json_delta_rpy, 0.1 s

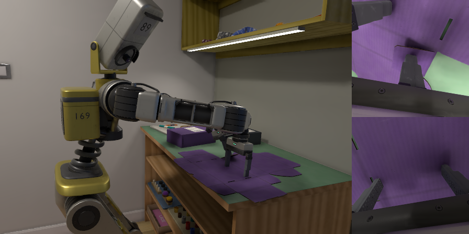R 521 -149 15, -7 0 -100, 0 100 0, 110. L 584 -18 36, 16 -37 -92, 0 93 -37, 0. Base. Camera -158 -912 400, 45 88 -17, 89 -45 2

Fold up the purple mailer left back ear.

{"left": {"position": {"x": -3.0, "y": 13.6, "z": 15.9}}}
